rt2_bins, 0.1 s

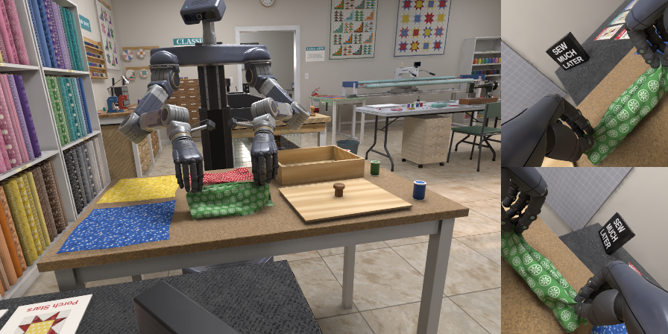R 673 -102 78, 14 3 -99, 96 25 14, 0, tips 15 39 125, 21 52 126, 4 51 127, -12 47 122, -28 49 109. L 678 79 79, 14 -3 -99, -95 26 -14, 0, tips 15 -40 124, 22 -54 126, 4 -56 125, -12 -48 121, -27 -50 109. Base. Camera 1487 -72 360, -95 15 -28, 17 98 -5

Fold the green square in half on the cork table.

0 122 128 124 129 124 128 255 128 128 128 128 128 128 128 128 128 128 128 128 128 128 128 122 128 124 127 125 128 255 128 128 128 128 128 128 128 128 128 128 128 128 128 128 128 128 128 128
